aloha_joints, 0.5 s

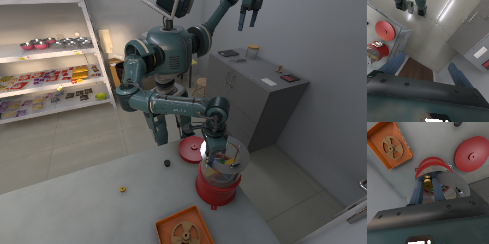R joints 88 42 -82 69 86 -95 -28, 569 -305 275, 1 0 -100, -82 57 -1, 23. L joints -9 134 48 99 -39 108 -139, 318 269 578, 0 0 -100, 0 100 0, 110. Torso joints 483. Base. Camera 763 -653 775, -52 54 -66, 72 70 1
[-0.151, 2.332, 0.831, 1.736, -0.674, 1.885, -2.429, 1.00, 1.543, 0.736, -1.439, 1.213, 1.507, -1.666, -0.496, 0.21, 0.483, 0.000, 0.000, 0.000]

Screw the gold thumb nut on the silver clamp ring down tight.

[-0.151, 2.332, 0.831, 1.736, -0.673, 1.886, -2.429, 1.00, 1.544, 0.735, -1.440, 1.205, 1.513, -1.665, 0.349, 0.00, 0.483, 0.000, 0.000, 0.000]
